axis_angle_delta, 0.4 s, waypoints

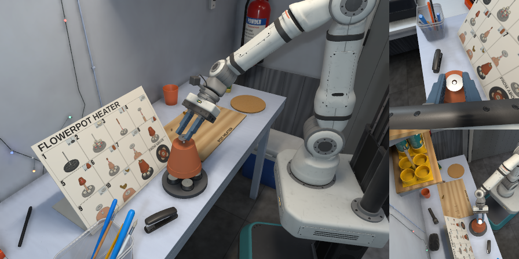R 498 93 1008, 47 60 -65, 79 -61 0, 28. Camera 366 763 1500, 12 -81 -57, -99 -15 0

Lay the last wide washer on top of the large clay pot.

position: 0.0 0.0 -0.5; gripper: 2.0
